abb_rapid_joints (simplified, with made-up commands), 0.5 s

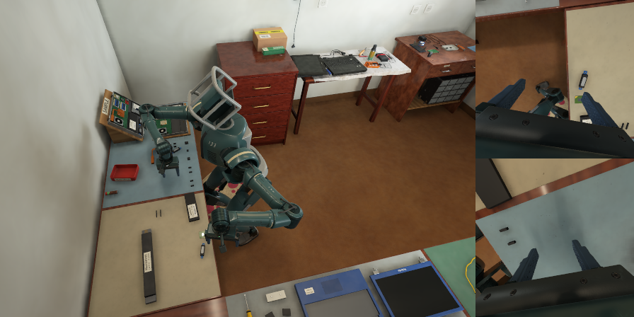R joints 94 29 -92 122 -88 89 23, 336 -64 62, 0 -1 -100, 94 -35 0, 67. L joints 99 105 -79 123 -81 108 -105, 265 459 142, -1 0 -100, 83 -56 -1, 110. Torso joints 248. Base. Camera 434 920 1228, -31 -59 -75, -88 47 0
T_ROB_R: MoveAbsJ [93.7,29.0,-92.2,122.0,-87.5,88.6,23.0], v10, fine, tool0;
T_ROB_R: g_MoveTo 66.7;
T_ROB_L: MoveAbsJ [98.7,104.6,-79.1,122.5,-80.9,107.9,-105.1], v10, fine, tool0;
T_ROB_L: g_MoveTo 110.0;
Set_torso [247.8];
Set_base [0.0,0.0,0.0];

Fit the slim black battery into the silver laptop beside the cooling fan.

T_ROB_R: MoveAbsJ [92.5,1.5,-91.1,103.5,-87.9,88.3,26.2], v300, fine, tool0;
T_ROB_L: MoveAbsJ [98.7,104.7,-79.2,122.5,-80.9,107.8,-105.1], v10, fine, tool0;
